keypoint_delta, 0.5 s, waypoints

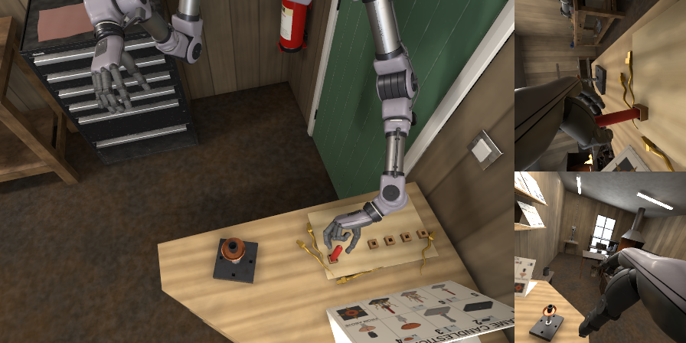R -296 562 555, 37 83 -43, -15 -40 -90, 96, tips 15 -12 123, 26 105 124, 5 106 125, -16 106 122, -40 102 103. L 241 989 327, -24 64 -73, 95 0 -32, 41, tips 16 -19 124, 23 -75 126, 5 -75 125, -11 -40 66, -27 -38 60. Base. Camera 1100, -1 85 52, 100 1 0

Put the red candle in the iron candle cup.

R500500500t500500500i500500500m500500500r500500500l500500500 L498511496496500501504500498t499499500i500503500m500502500r500500500l500500500 B500500500
